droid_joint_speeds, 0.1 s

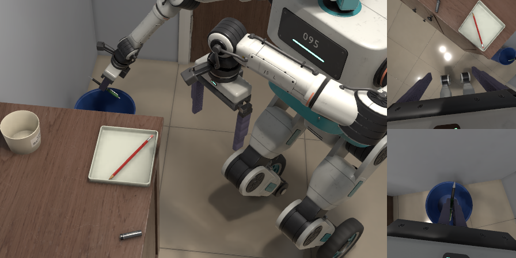R joints 20 59 -77 38 -107 16 -117, 296 -730 403, 20 -40 -90, -89 -45 0, 9. L joints 113 11 -88 81 111 -100 73, 439 4 953, 0 0 -100, 0 -100 0, 128. Torso joints 211. Camera 1054 583 1928, -44 -47 -76, -76 64 4

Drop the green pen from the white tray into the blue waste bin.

[0.00, -0.01, 0.00, -0.02, 0.02, 0.00, -0.02, 1.00, -0.02, 0.00, 0.02, 0.01, -0.02, -0.01, 0.02, 0.00, -0.083]
